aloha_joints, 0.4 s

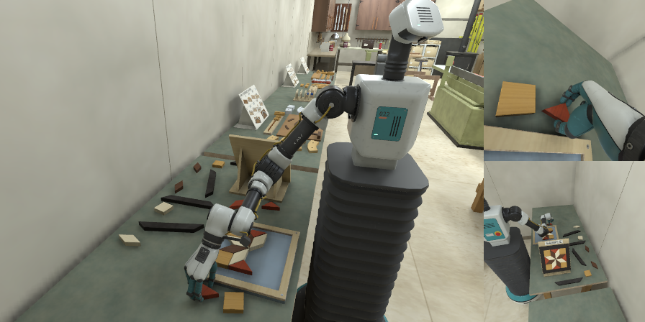R joints 3 36 83 23 -52 20, 455 -497 21, 0 0 -100, 94 -33 0, 38, tips 15 21 124, 24 74 125, 6 74 125, -10 40 65, -21 39 59. Torso joints 418. Base. Camera 1023 -255 745, -88 -21 -43, -23 97 1
[0.055, 0.621, 1.455, 0.406, -0.908, 0.349, 0.40, 0.015, 0.021, 0.124, 0.024, 0.074, 0.125, 0.006, 0.074, 0.125, -0.010, 0.040, 0.065, -0.021, 0.039, 0.059, 0.418, 0.000, 0.000, 0.000]

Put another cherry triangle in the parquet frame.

[0.055, 0.622, 1.456, 0.406, -0.908, 0.350, 0.34, 0.015, 0.023, 0.124, 0.024, 0.070, 0.125, 0.006, 0.071, 0.125, -0.010, 0.041, 0.066, -0.022, 0.040, 0.059, 0.418, 0.000, 0.000, 0.000]
